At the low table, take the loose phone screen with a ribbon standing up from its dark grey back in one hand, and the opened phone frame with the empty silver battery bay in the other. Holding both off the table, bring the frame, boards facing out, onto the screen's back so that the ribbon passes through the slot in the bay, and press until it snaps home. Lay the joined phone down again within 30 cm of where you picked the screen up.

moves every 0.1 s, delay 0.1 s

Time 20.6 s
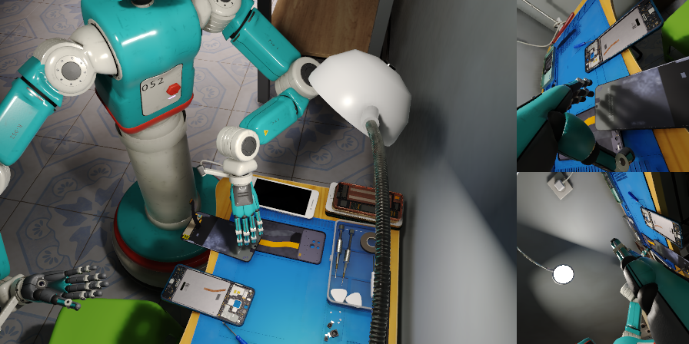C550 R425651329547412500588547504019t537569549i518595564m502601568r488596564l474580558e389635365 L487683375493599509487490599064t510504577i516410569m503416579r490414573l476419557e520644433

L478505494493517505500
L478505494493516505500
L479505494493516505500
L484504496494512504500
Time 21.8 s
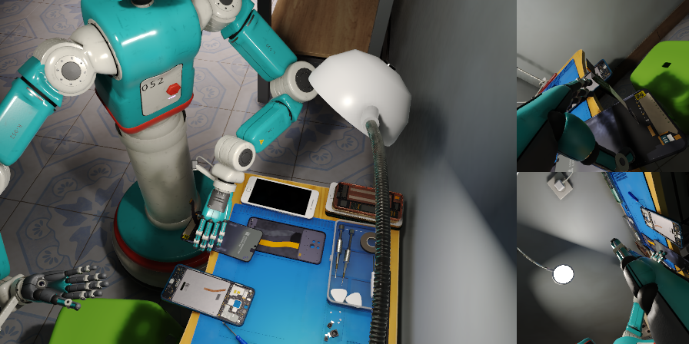C550 R425651329547412500588547503019t537569549i518595564m502601568r488596564l474580558e389635365 L473688376474596491523515596064t510504577i516410569m503416579r490414573l476419557e518648440

L498506511496501506500
L498507507497501503500
L499507503
L499505499500499500500
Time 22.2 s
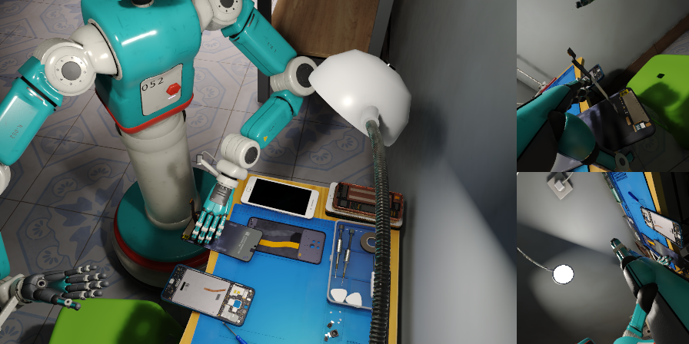C550 R425651329547412500588547504019t537569549i518595564m502601568r488596564l474580558e389635365 L472691380467594487523521595064t510504577i516410569m503416579r490414573l476419557e518649443

L498503496500498500500
L497502495500497499500
L496500494500497499500
L496499494500497500500
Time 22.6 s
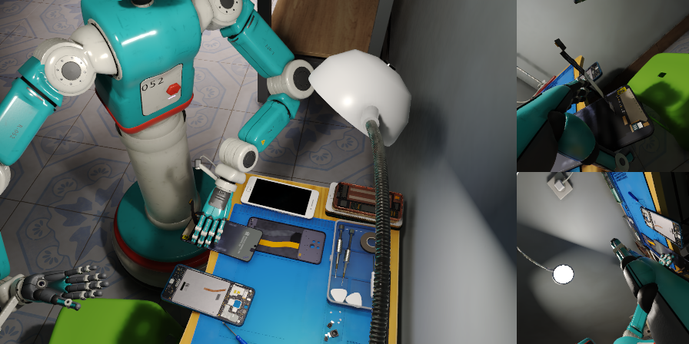C550 R425651329547412500588547504019t537569549i518595564m502601568r488596564l474580558e389635365 L471693378468594486521521595064t510504577i516410569m503416579r490414573l476419557e516651443

L496500494500497500500
L496500494499497499500
L496500494499497499500
L498500496500499497500
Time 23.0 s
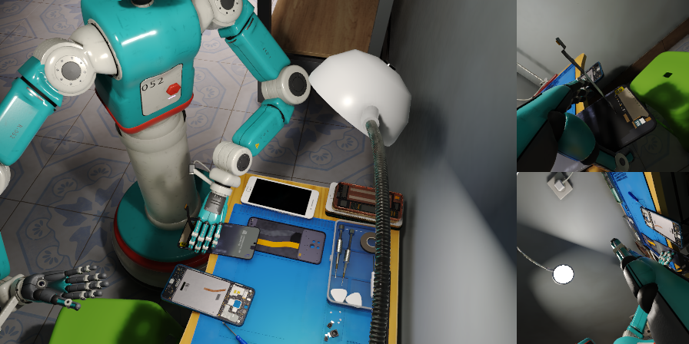C550 R425651329547412500588547504019t537569549i518595564m502601568r488596564l474580558e389635365 L469693375470594484516521596064t510504577i516410569m503416579r490414573l476419557e512654441

L502499498500501495500e502497493
L505498501499503492500
L506498502499504491500
L504499502500503494500
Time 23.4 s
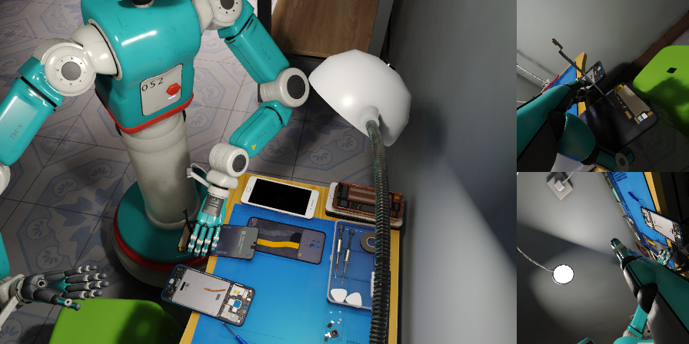C550 R425651329547412500588547504019t537569549i518595564m502601568r488596564l474580558e389635365 L471693374478596484520520596064t510504577i516410569m503416579r490414573l476419557e514653439

hold
hold
L500501500502501499500
L500502500505502498500
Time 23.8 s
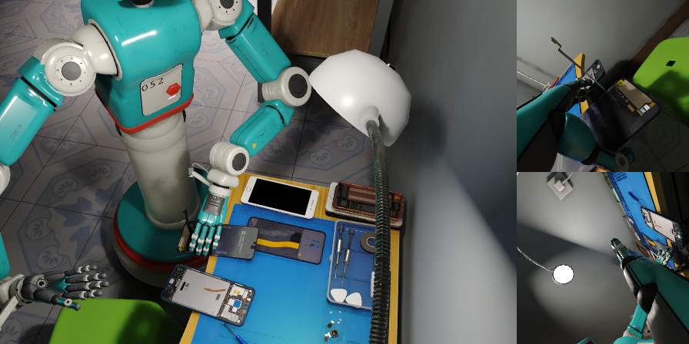C550 R425651329547412500588547504019t537569549i518595564m502601568r488596564l474580558e389635365 L471693374481597485523519596064t510504577i516410569m503416579r490414573l476419557e514652438

L500502500506502498500
L500502500507502498500
L500501500507502498500
L500501501506502499500
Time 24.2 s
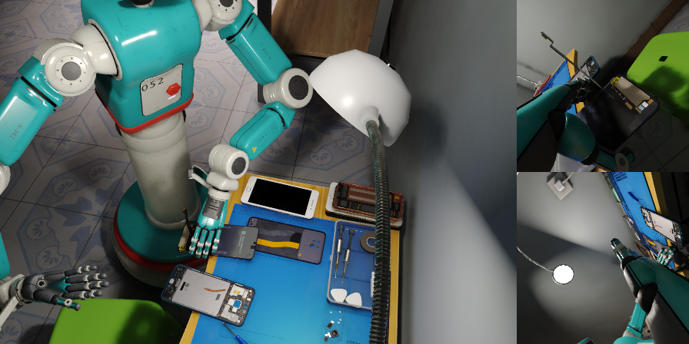C550 R425651329547412500588547504019t537569549i518595564m502601568r488596564l474580558e389635365 L471694374484599495526509596064t510504577i516410569m503416579r490414573l476419557e514650434

L500501501
L500500501501501499500
hold
L500499501500500500500
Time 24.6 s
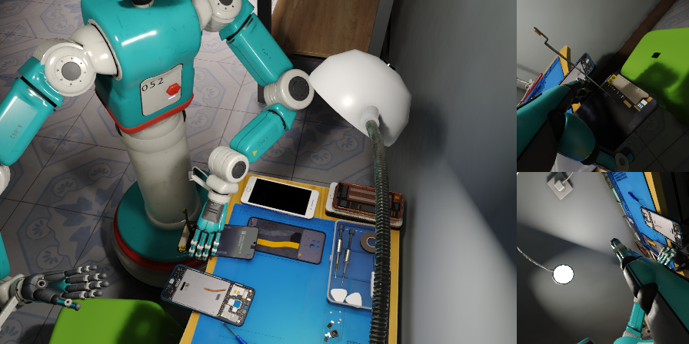C550 R425651329547412500588547504019t537569549i518595564m502601568r488596564l474580558e389635365 L471694374485599500528504596064t510504577i516410569m503416579r490414573l476419557e515649432

Li499503503m500506502r501505503
Lm500511504r501510505
Li498509506m500511504r501510505
Li499509506m500511503r501510504
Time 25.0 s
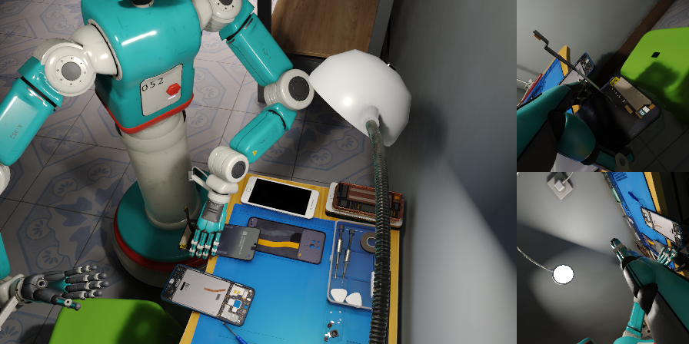C550 R425651329547412500588547504019t537569549i518595564m502601568r488596564l474580558e389635365 L472694374485599500528504596064t510505577i515414573m503424582r491423577l476419557e515649432

Li499509505m499511502r501510503
Li500510504m499511502r500511503
Li500510504m499511501r500511502
Li500508503m500511501r500511502
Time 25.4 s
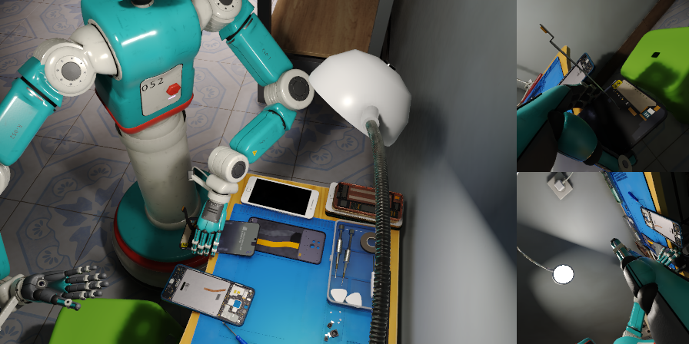C550 R425651329547412500588547504019t537569549i518595564m502601568r488596564l474580558e389635365 L472694374485599500528504596064t511506577i515427579m502432584r491432580l476419557e515649432

Li499506503m500511501r501511501
Li500507502m501511500r501511501
hold
hold
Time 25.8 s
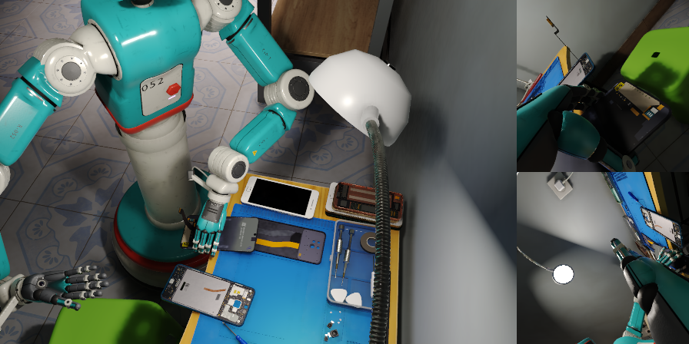C550 R425651329547412500588547504019t537569549i518595564m502601568r488596564l474580558e389635365 L472694374485599500528504596064t512508577i514432581m502435584r491436581l476419557e515649432

L500495501r501501499
L501489500r502500499
L504485500r502500499
L507483499r502503499
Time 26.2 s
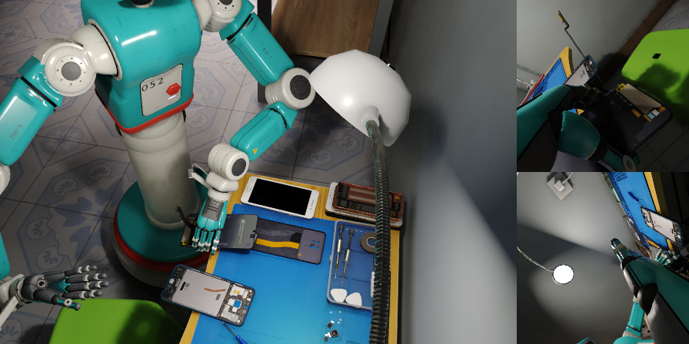C550 R425651329547412500588547504019t537569549i518595564m502601568r488596564l474580558e389635365 L472692374485599500528504596064t512508577i515432581m502435584r492434580l476419557e515649432

L511481498r501506500
L514480498i499504501r500508501e512484497
L515479498
L514479498
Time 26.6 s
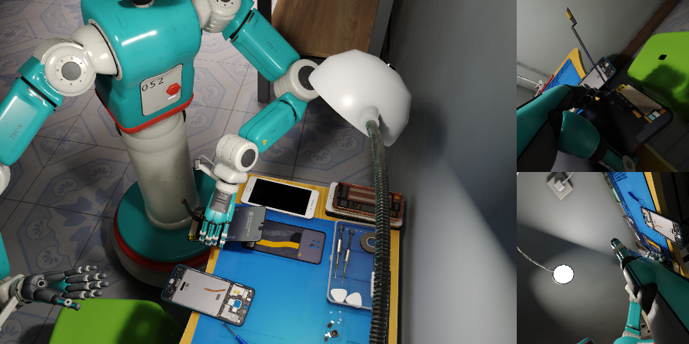C550 R425651329547412500588547504019t537569549i518595564m502601568r488596564l474580558e389635365 L478683372485599500528504596064t512508577i515431581m502435584r492435579l476419557e521642432

L508486499r500502501
L503495500
Lr499504502
Lr499506502
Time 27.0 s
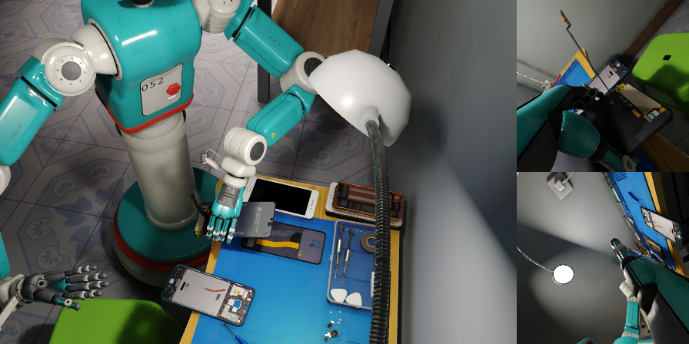C550 R425651329547412500588547504019t537569549i518595564m502601568r488596564l474580558e389635365 L480679372485599500528504596064t512508577i514431581m502435584r491434580l476419557e522640432

R502499502 L499497500r500508502
R511499506 L494485495499498502500r501509501
R521499511 L489472490498497503500
R526498513 L486465487498497504500
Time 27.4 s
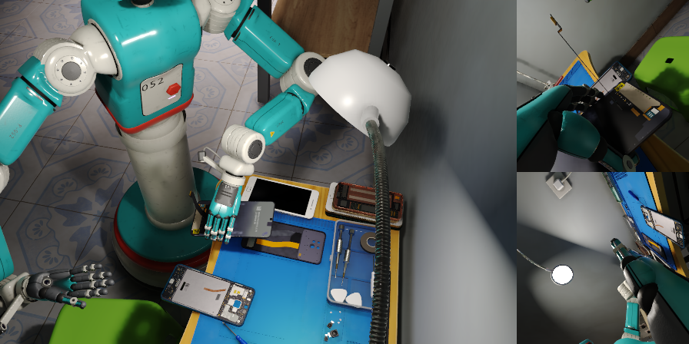C550 R430651331546411500589546504019t537569549i518595564m502601568r488596564l474580558e388634365 L478673369482598498526506596064t512508577i514431581m502435584r491436581l476419557e522639429

R527498514 L485464486498496504500
R527499514 L484466486497496504500
R527499514 L484468485497496504500
R526499513 L482473483497495505500
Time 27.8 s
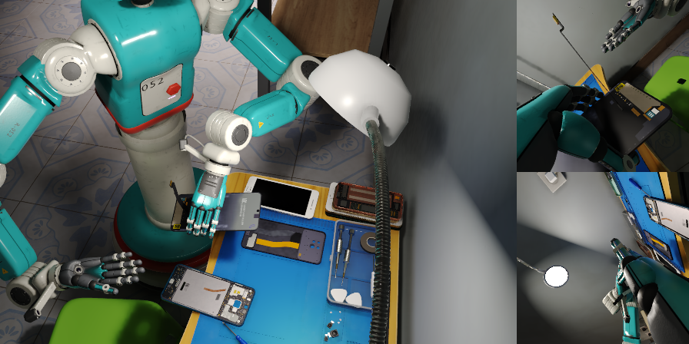C550 R440651336546411500589546503019t537569549i518595564m502601568r488596564l474580558e388633365 L472661364478597494521510597064t512508577i514431581m502435584r491436581l476419557e520636423

R526499513 L479479480497495506500
R526499513 L477486478496494506500e481497478
R527499513 L476492477496494506500
R527499513 L477498478496495506500
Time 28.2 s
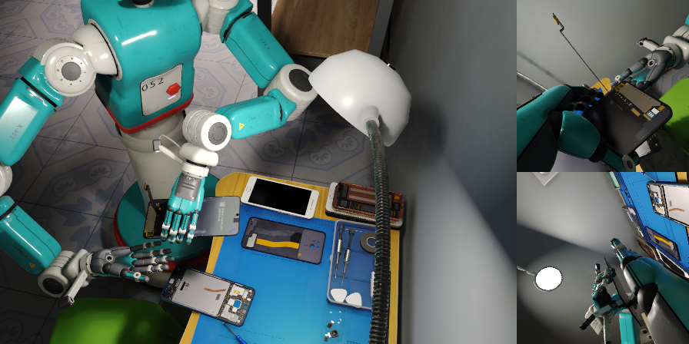C550 R452651341546411500589546503019t537569549i518595564m502601568r488596564l474580558e390636365 L461653353469594487510517598064t512508577i514432581m502435584r491436581l476419557e511634412

R525499512 L480503481496495505500
R515498508 L484508486497496504500
R505499504 L489510490498497503500
L494507495
